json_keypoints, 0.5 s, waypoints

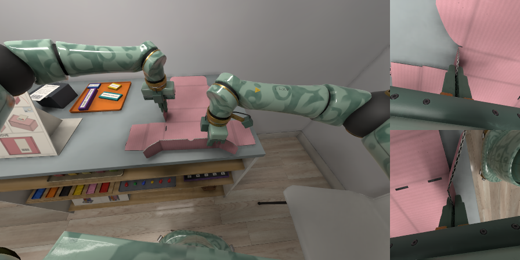R 450 -20 47, -1 9 -100, -99 -14 0, 3. L 585 179 64, 8 1 -100, 15 -99 0, 3. Base. Head 6 52. Camera 184 8 446, 62 6 -78, 10 -100 0
{"right": {"points": [451.3, -31.1, 166.3, 461.2, -18.1, 46.8, 438.8, -21.3, 46.8]}, "left": {"points": [575.8, 177.2, 183.7, 587.2, 167.1, 64.1, 583.6, 189.9, 64.1]}, "base": [0.0, 0.0, 0.000], "head": [0.099, 0.901]}

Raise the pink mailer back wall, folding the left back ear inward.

{"right": {"points": [451.6, -30.7, 156.8, 460.5, -18.1, 37.4, 440.6, -20.8, 37.3]}, "left": {"points": [514.0, 167.8, 175.7, 544.9, 158.2, 59.5, 541.4, 182.0, 59.1]}, "base": [-0.1, -0.1, 0.000], "head": [0.101, 0.901]}
